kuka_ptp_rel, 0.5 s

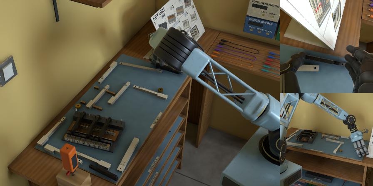R joints -29 55 -57 100 32 32 123, 773 -246 42, 14 -48 -87, -92 -39 7, 118, tips 0 -74 176, 30 68 178, 0 68 178, -30 73 178. Torso joints 444. Camera -124 1021 1223, 49 -57 -67, -76 -65 0

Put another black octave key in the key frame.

PTP_REL {A1 -1.77, A2 -3.14, A3 -1.92, A4 0.07, A5 -1.88, A6 2.66, A7 -1.18}
GRIP(113.8)
SET_thumb({thumb_x 0.0, thumb_y 1.3, thumb_z -0.4})
SET_index({index_x 0.0, index_y -1.1, index_z -0.1})
SET_middle({middle_x 0.0, middle_y -1.1, middle_z -0.1})
